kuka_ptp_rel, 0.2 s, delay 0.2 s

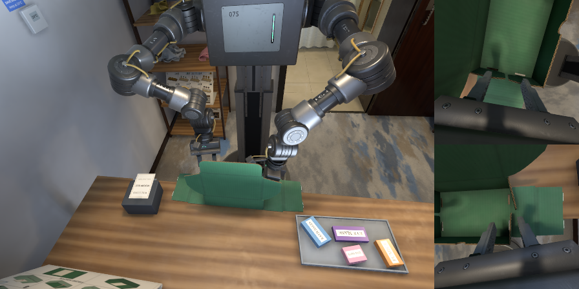R joints 84 23 -117 113 -58 -40 -16, 499 -143 95, 41 8 -91, 19 -98 0, 42. L joints 89 12 -124 86 -44 4 -104, 531 75 77, 0 -21 -98, -100 0 0, 58. Torso joints 847. Base. Camera 1038 55 817, -67 -18 -72, -16 98 -10

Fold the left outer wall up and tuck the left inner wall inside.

R: PTP_REL {A1 -2.61, A2 -0.25, A3 -0.41, A4 -4.90, A5 3.71, A6 -0.57, A7 -4.31}
L: GRIP(57.9)
